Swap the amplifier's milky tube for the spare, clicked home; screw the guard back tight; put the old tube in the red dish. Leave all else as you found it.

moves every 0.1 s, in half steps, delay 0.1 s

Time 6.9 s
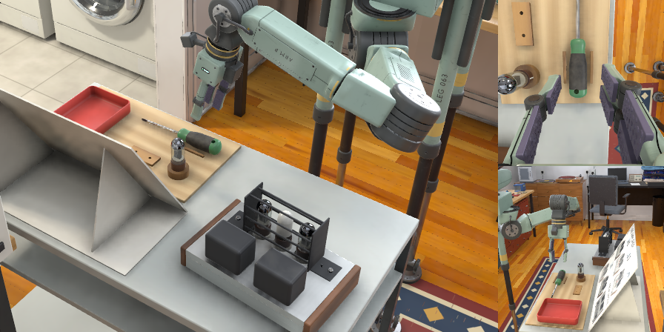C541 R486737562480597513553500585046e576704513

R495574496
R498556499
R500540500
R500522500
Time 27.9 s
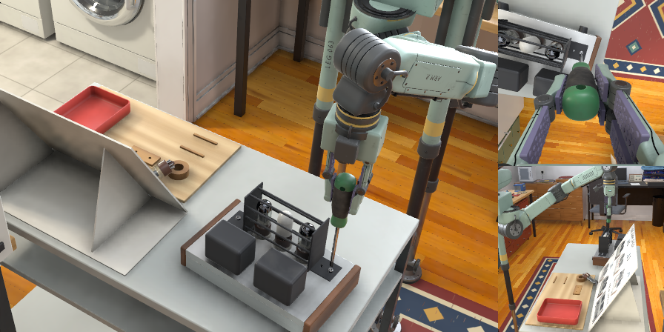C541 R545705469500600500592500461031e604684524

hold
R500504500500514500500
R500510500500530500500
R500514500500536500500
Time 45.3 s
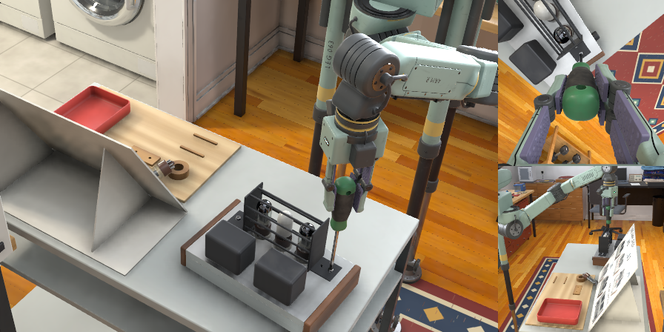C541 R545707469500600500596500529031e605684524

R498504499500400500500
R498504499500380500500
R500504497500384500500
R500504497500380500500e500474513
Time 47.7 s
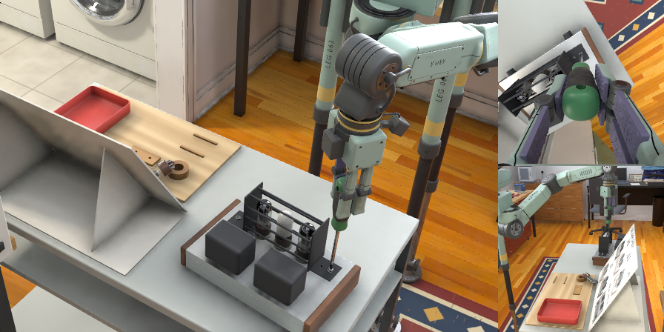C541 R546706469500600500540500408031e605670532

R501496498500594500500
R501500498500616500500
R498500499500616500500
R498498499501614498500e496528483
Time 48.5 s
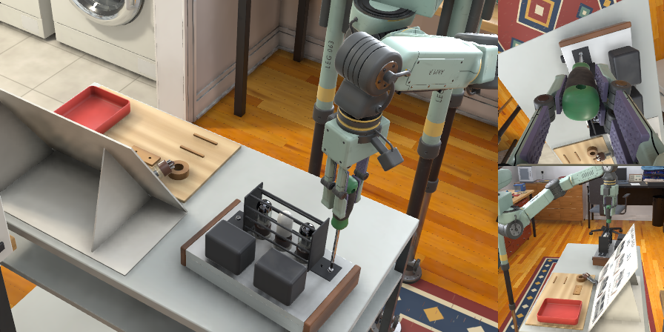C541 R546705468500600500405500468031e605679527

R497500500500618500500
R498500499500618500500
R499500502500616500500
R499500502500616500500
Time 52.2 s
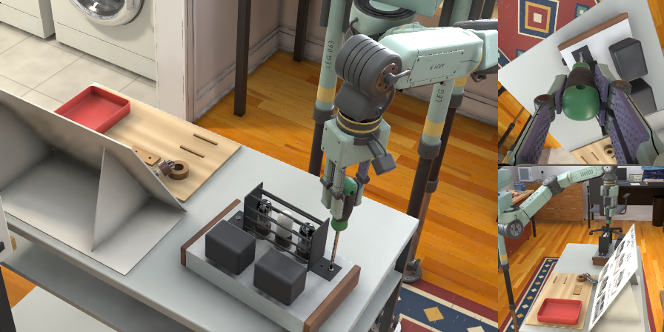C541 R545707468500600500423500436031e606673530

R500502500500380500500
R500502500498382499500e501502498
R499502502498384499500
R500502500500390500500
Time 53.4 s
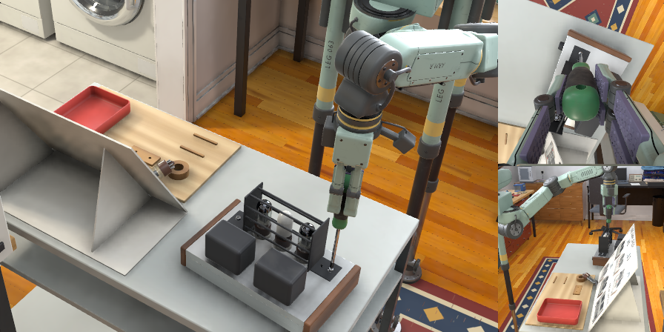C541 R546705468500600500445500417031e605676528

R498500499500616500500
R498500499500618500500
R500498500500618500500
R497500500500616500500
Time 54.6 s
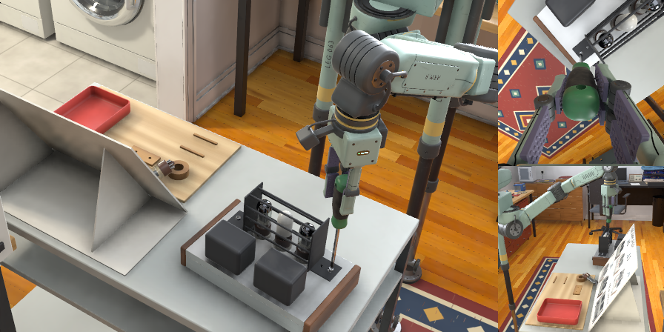C541 R545705468500600500508500600031e604683524

R500498503500616500500
R502498501500618500500e502498501
R502500501500616500500e505494504
R502502501500610500500
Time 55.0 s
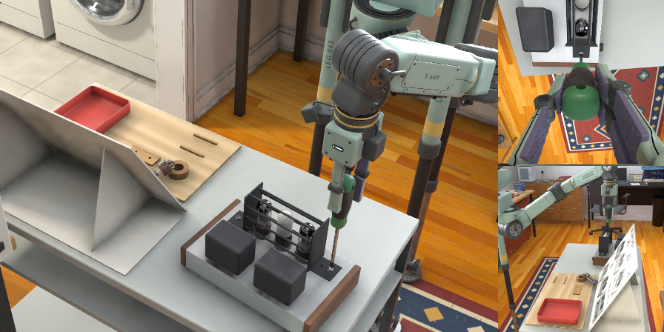C541 R545705468500600500575500566031e605682525

R502506501500570500500
R500512500500526500500
R500510500500504500500
hold
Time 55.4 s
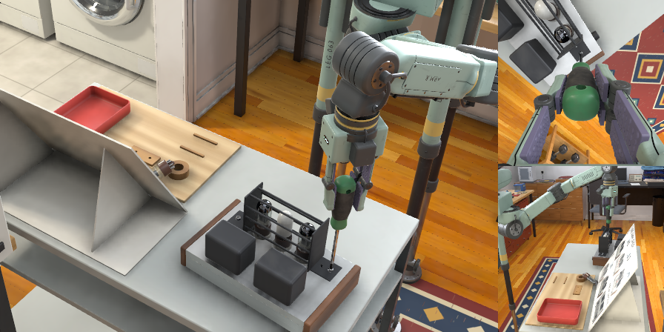C541 R545707469500600500596500530031e605684524

hold
R500504497500450500500
R500504497500402500500
R500504497500382500500
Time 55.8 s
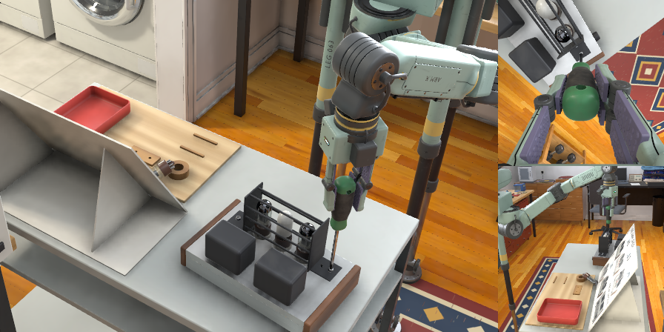C541 R545707469500600500580500560031e605682525

R500504497500382500500
R500504497500380500500
R500504497500380500500
R500504497500378500500
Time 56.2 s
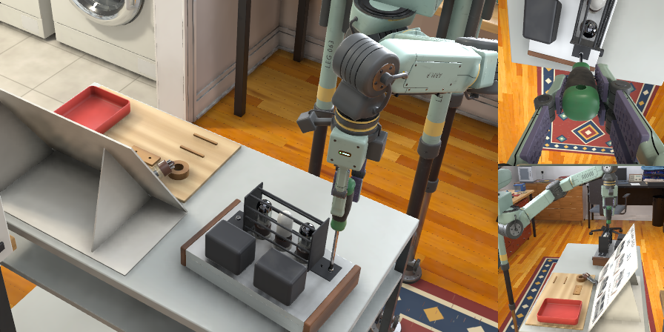C541 R545707468499600500506500600031e605679527

R500504497500378500500e498472514
R500504497498378499500
R501504498498380499500
R503504497500382500500e500496503
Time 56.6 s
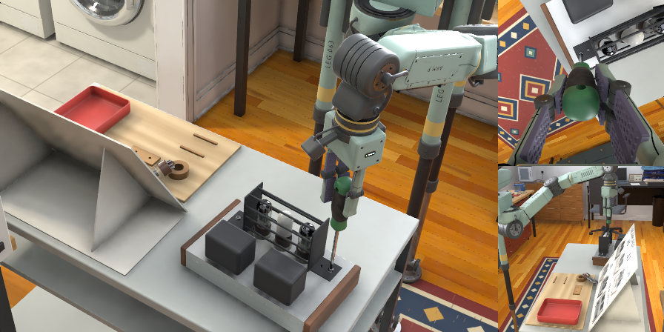C541 R545707468500600500433500575031e605673530

R503504497500380500500
R503504497500380500500e501504498
R503504500498382499500e504504498
R503502500498380499500e503500500
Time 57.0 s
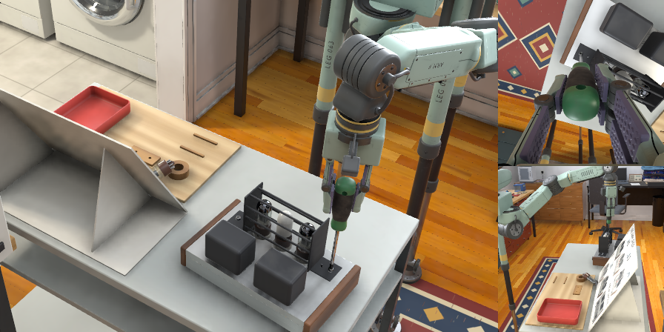C541 R545707468500600500401500485031e605673530

R503502500500380500500e503500500
R503502500500380500500
R502502501500382497500e502500501
R500502500500380497500
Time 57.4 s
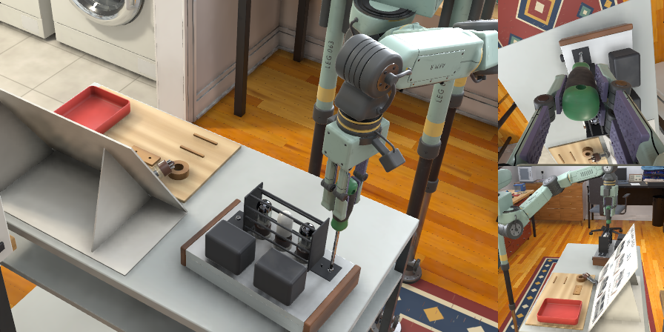C541 R546706468499600500440500420031e606673530

R500502500501384498500e501504498
R502502501500382500500
R500502503498390499500e502490507
R499496502498432499500
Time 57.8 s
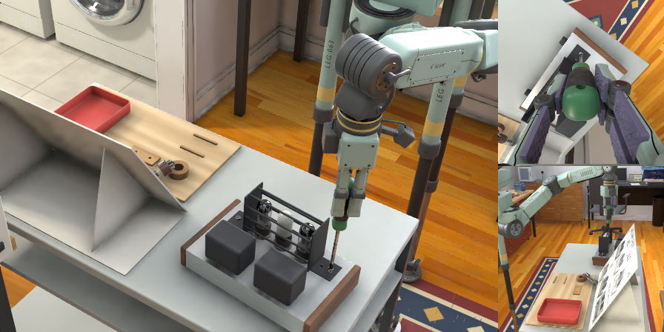C541 R546706469499600500523500403031e606672531

R498490499500482497500
R500490497500544500500
R501496498500594500500
R501500498500616500500
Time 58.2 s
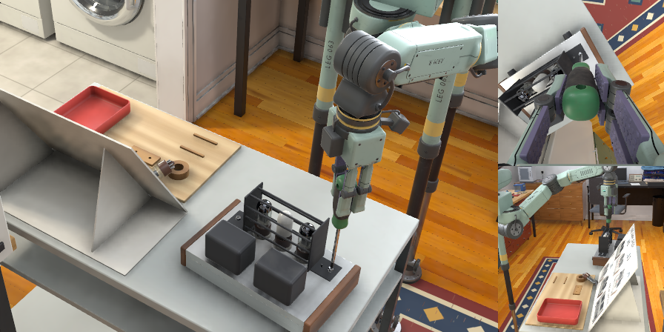C541 R546705468500600500509500400031e605673530

R498500499500618500500
R498498499500620500500
R498500499500618500500
R498500499500618500500
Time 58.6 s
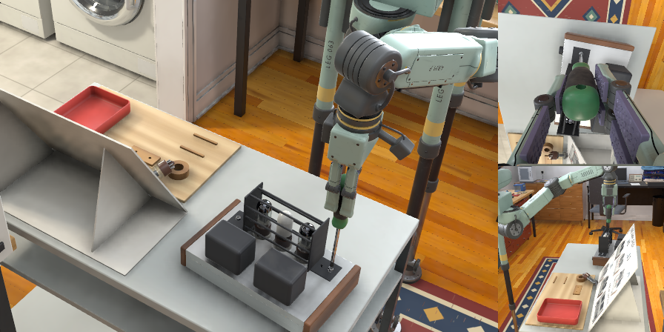C541 R546705468500600500436500423031e605677527

R498500499500618500500
R498500499500618500500
R498500499500616500500
R497500500500618500500
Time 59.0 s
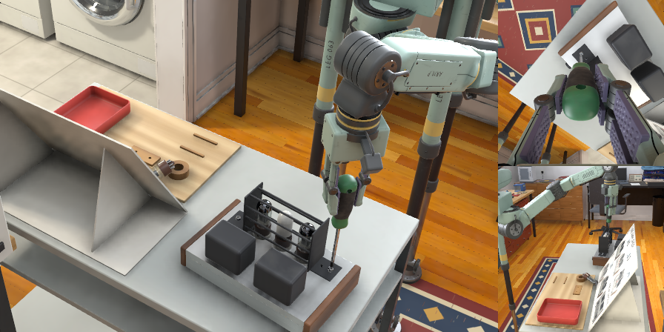C541 R545705468500600500401500511031e604681525

R499500502500618500500
R499500502500620500500e500502500
R499500502500620500500e502492504
R499498502500616500500
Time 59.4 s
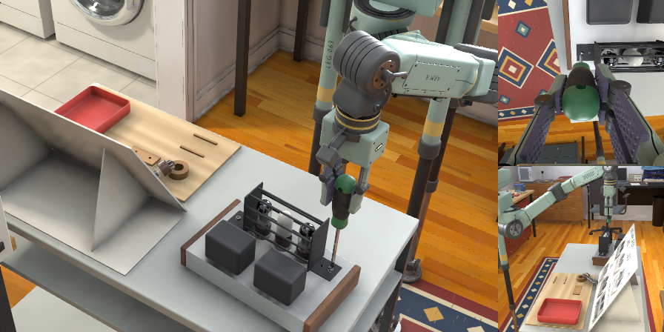C541 R545705468500600500436500577031e604682524

R499498502500620500500
R499500502500618500500e502496504
R500500503500618500500
R500498503500616500500
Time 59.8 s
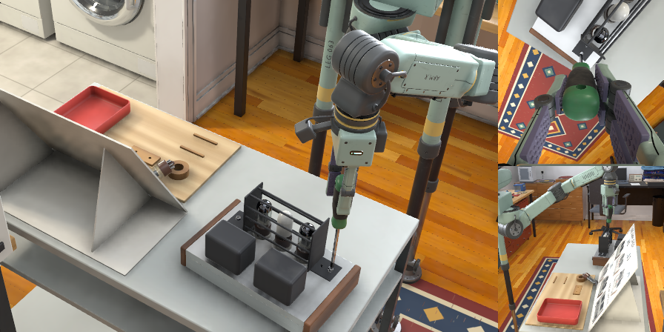C541 R545705468500600500530500595031e604682524

R502500501500618500500e503502500
R502502501500618500500e505494504
R502500501500610500500
R500506500500570500500
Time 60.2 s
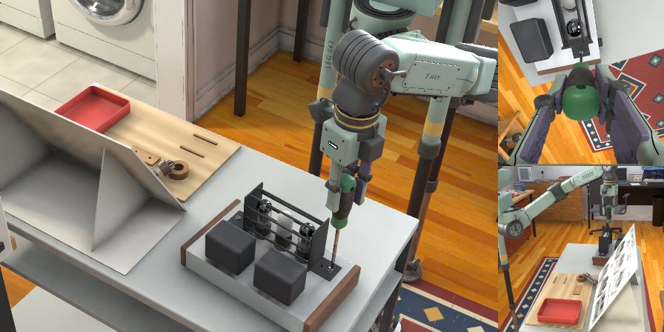C541 R545705469500600500588500548031e605683524

R500512500
R500510500
hold
hold
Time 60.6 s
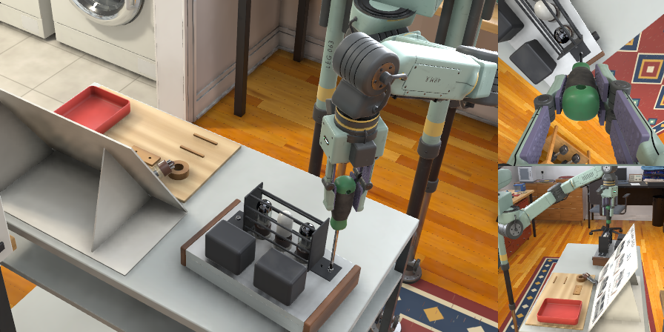C541 R545706469500600500596500529031e605684524

R500504497500452500500
R500504497500402500500
R500504497500382500500
R500504497498382499500
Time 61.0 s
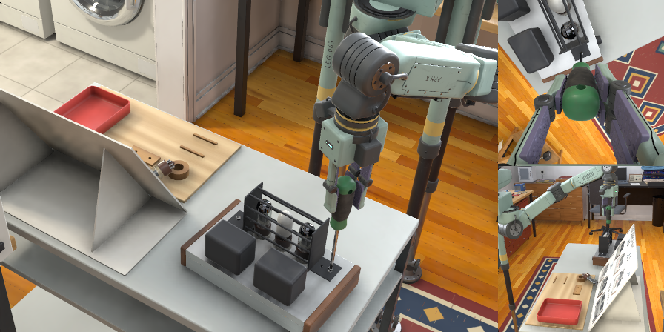C541 R545706469500600500566500575031e605682525

R500504497498378499500
R500504497500382500500e501476514
R501504496500380500500
R500504497500380500500
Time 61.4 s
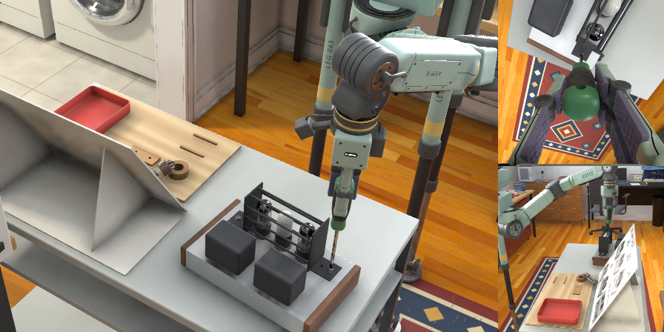C541 R545706468499600500493500600031e605677528

R501504498498382499500
R501504498498380499500
R503504497500380500500e502492504
R503504497500382500500
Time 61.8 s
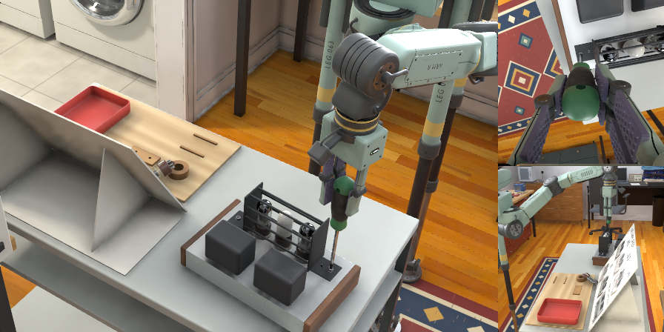C541 R545706468500600500419500558031e605673530

R504504498500380500500e502498501
R503504500500378500500e504504498
R503502500501380498500
R502502501501378498500e501502498
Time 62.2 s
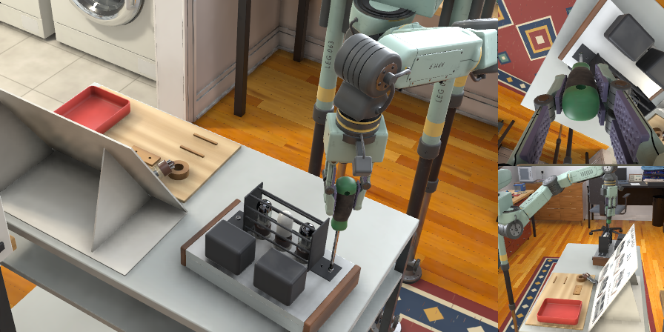C541 R545706468499600500404499474031e605672530

R502502501498382499500e504506498
R502502501500384500500e503508497
R502502501500380500500
R500502500501382498500e500498503
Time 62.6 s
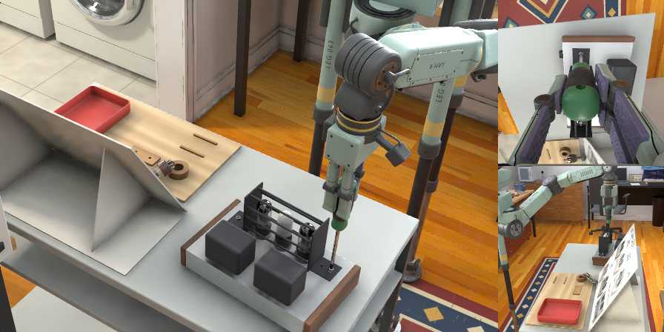C541 R546706468499600500469500405031e606673530

R499502502501380498500e500500500
R499502502498392499500
R499502502498430499500
R500502500500476500500
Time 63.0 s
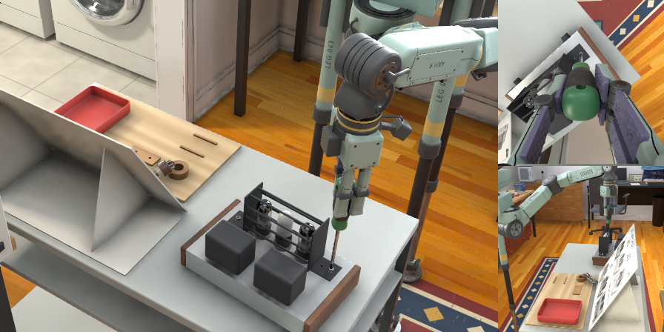C541 R546706469500600500538500408031e606671531

hold
hold
R502484501500504500500
R502468504500512500500
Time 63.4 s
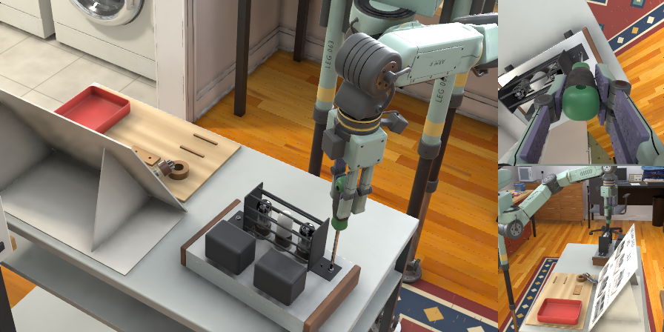C541 R546705469500600500542500409031e605671531

R504460511498536499500
R507466519498562499500
R509472529500586500500
R509478539501606498500
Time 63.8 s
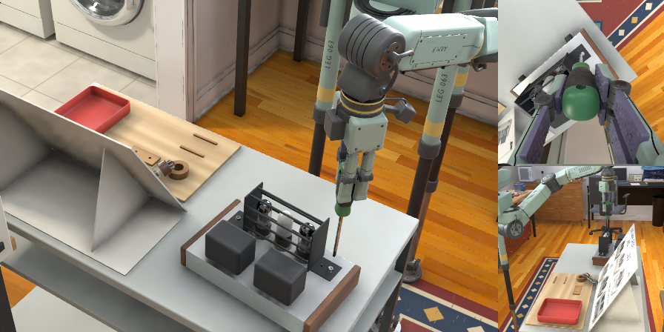C541 R547699472500600499510499400031e607670533

R502482541501612498500e520518496
R493486542501614498500e515524492
R489492538501614498500
R483494538501614498500
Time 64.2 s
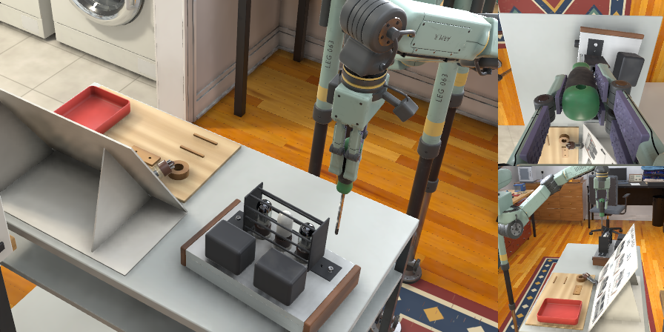C541 R546695482500600499425500434031e610674532

R478494539502614501500e500508494
R473496538502616501500e498502499
R471496533500616500500e491496498
R468498531501614498500e487498497
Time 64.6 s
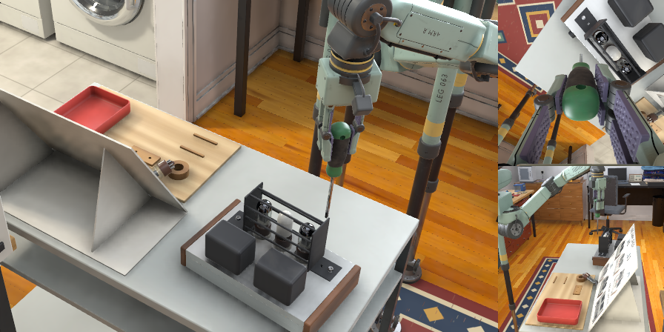C541 R542694489500600500400500504031e610675531

R466498531501612498500e484498494
R464498530500614500500e485500493
R463498528502616501500e482500493
R464502527502614501500e481502492
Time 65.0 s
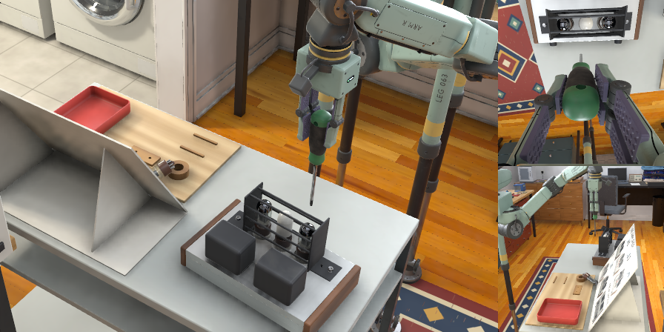C541 R533694496500600500446500584031e606674529

R462502526500616500500e477504490
R461502524500616500500e475502489
R459502523500616500500e472502489
R459504520500616500500e471504488
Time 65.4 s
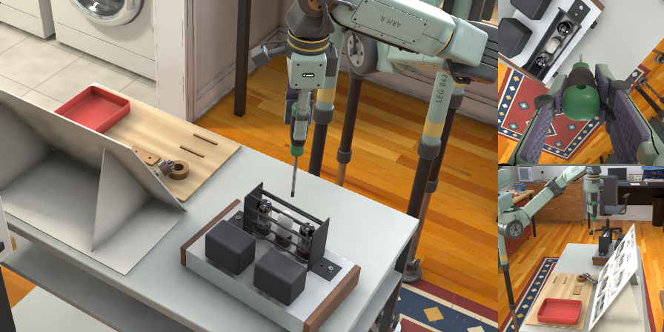C541 R525694501500600500529500596031e600675527

R460506516500614500500e468506488
R458506512500616500500e468506488
R458508506500616500500e465506489
R459510499500614500500e464508487
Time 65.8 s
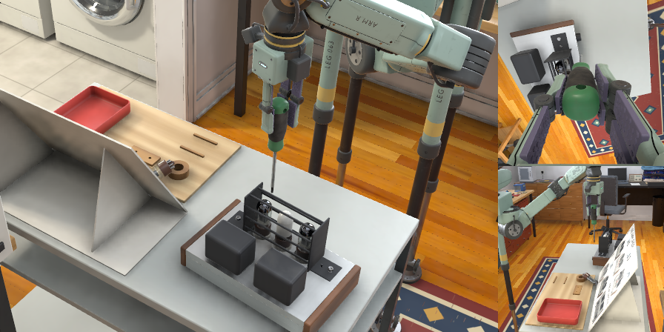C541 R517695504500600500587500549031e593676524

R461514490500612500500e464512487
R462518486500614500500e464516487
R467522483500604500500e469520487
R473526482499592502500e476526485
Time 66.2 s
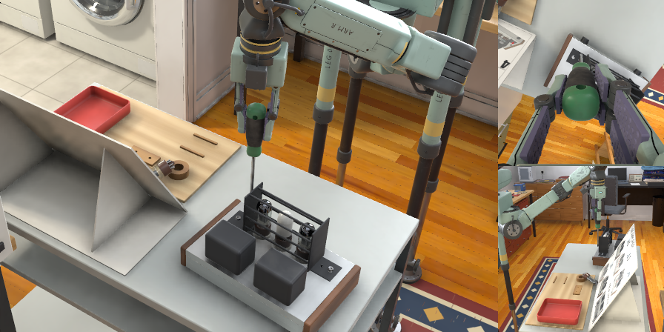C541 R508699502500600500595500468031e585680522

R482528484499568502500e486522488
R491526489500540500500e500508497
R495516496500520500500e500498500
hold
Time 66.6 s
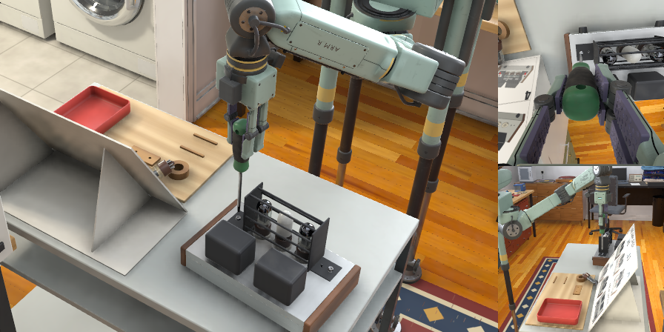C541 R505705499500600500571500430031e584682520

hold
hold
R503502500500520500500
R504508501500540500500
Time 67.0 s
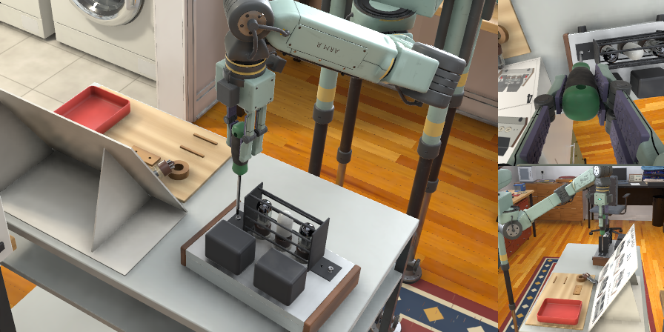C541 R505705499500600500570500429031e584683520

R504514501500548500500
R501514498500536500500
R500508500500478500500
R499504502500416500500
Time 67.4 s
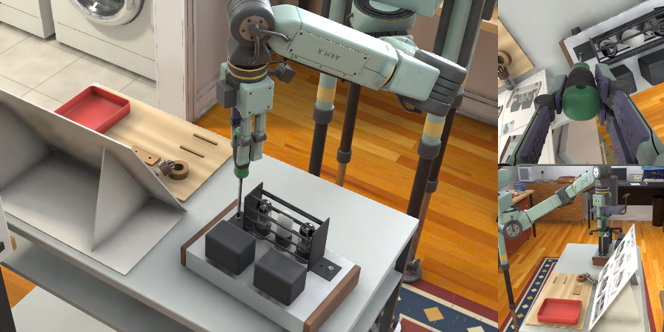C541 R505707499500600500556500417031e585685519

R499504502500386500500
R497504500501378498500
R497502500501380498500
R497502500500380500500
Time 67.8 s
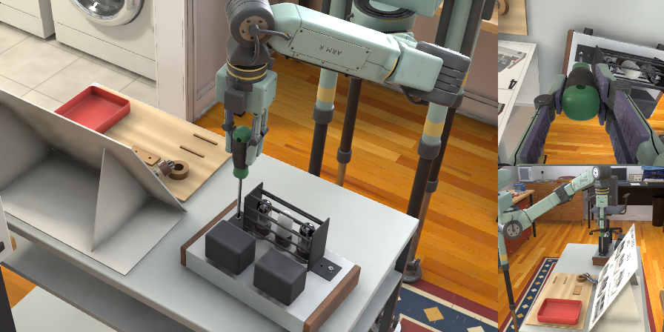C541 R505707499500600500598500478031e586679522

R498502499500382500500e506462521
R498502499500380500500e503468518
R498502499500382500500e500490506
R500502497500378500500e499496502
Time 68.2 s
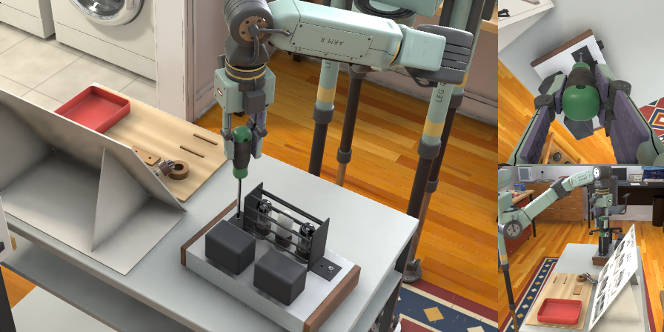C541 R505707499500600500571501570031e587674525

R500502497501380498500e497500500
R500500497501382498500e495504496
R500500497501380498500e497500500
R501500498500382500500e500500500
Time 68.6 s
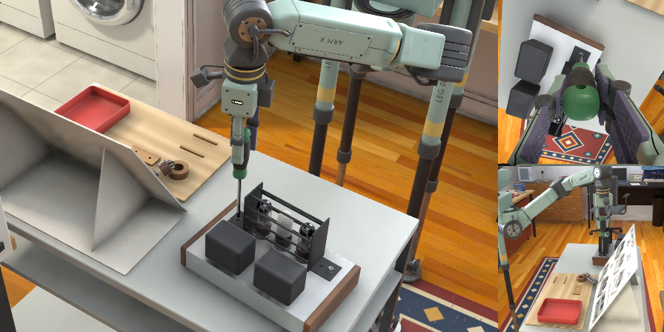C541 R504707498500600500489500599031e586674525

R501500498500382500500e502498501
R501500498500380500500e500500500
R501500498501382498500e499498502
R503500500500380500500e500504497
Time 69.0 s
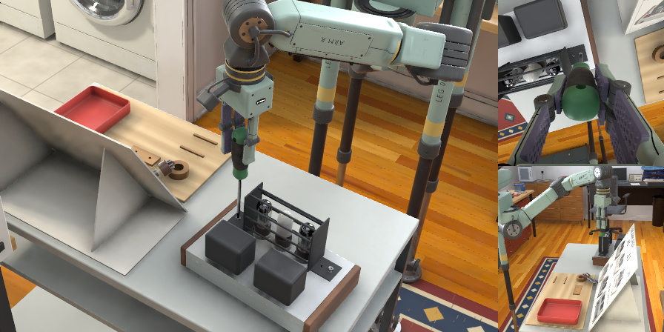C541 R505707498500600500422500563031e587674525

R503500500500382500500
R503500500500380500500e500500500
R502500501501380498500e497498500
R502500501501382498500e500502500
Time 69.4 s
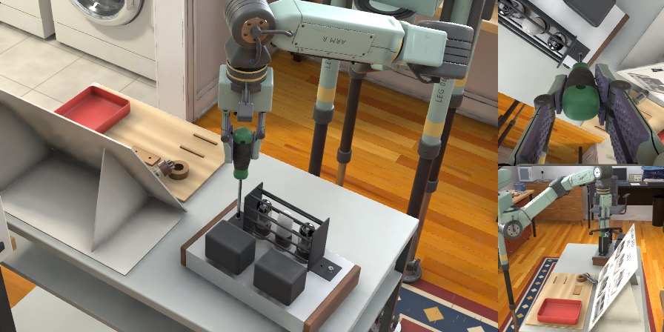C541 R505707498500600500405500468031e587673525

R503500503500382500500e502498501
R502500501500380500500e501504498
R502500501501380498500
R502500501501390498500e502478513
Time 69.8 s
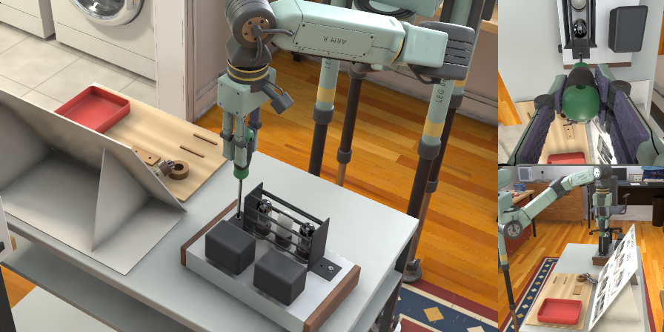C541 R506707498500600500465500406031e587673526

R500500503500430500500
R502500501500474497500
R500500500501496498500
hold
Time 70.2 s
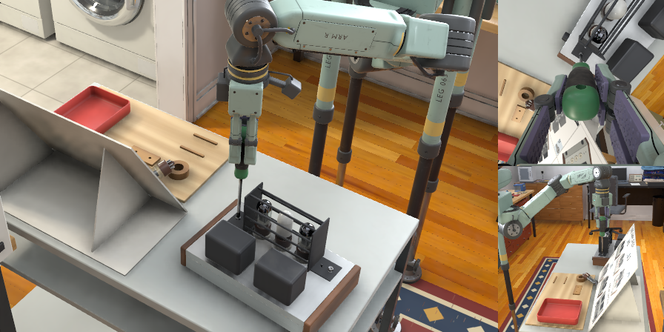C541 R506707498500600500495500400031e588670527

hold
R500494500
R500490500501508498500
R500492500500548500500
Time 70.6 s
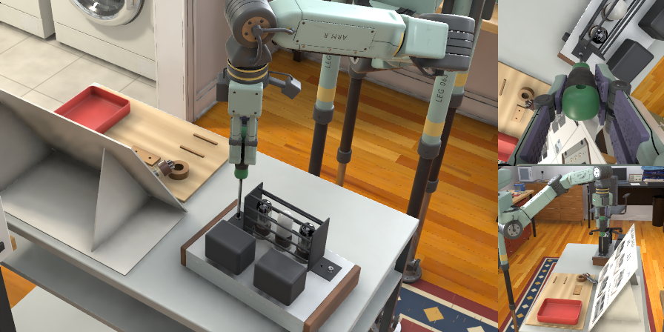C541 R506707498500600500495500400031e587670527

R498496499500592500500
R500500497500614500500
R497500497500618500500
R498500499500616500500
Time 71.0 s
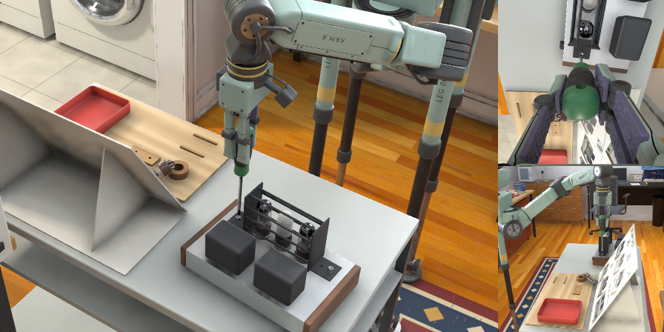C541 R505706498500600500433500426031e586676523

R498500499500616500500
R498500499500618500500e489534482
R497500500500620500500e492520491
R497500500500616500500e498504499
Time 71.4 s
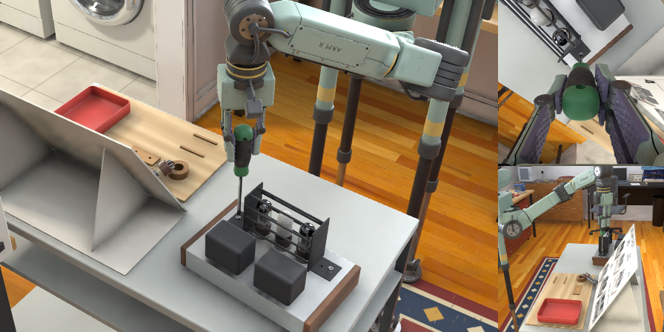C541 R505706498500600500400500505031e584682520

R497498500500616500500
R499500502500616500500e500500500
R499502502500620500500
R499498502500616500500e505496504
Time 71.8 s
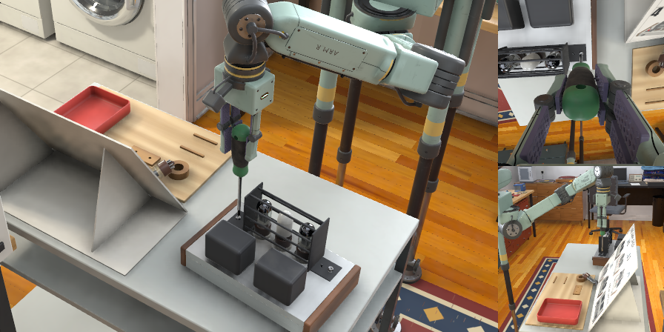C541 R505706498500600500440500580031e584682520

R497500503500616500500e500496503
R500498503500618500500e502498501
R500500503500616500500e502498501
R500500503500616500500
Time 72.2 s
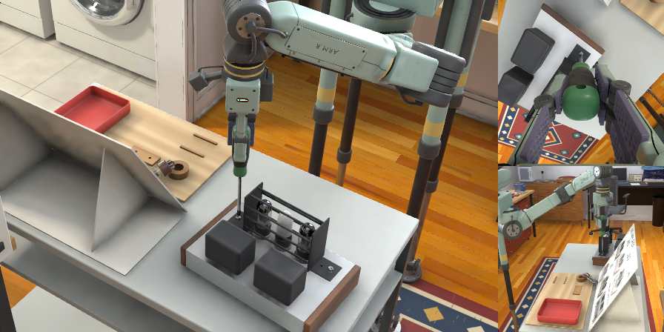C541 R504706498500600500533500594031e584682520

R500500503500618500500e502498501
R502500501500616500500
R503498503500616500500e503494503
R502500501501620498500e502498501
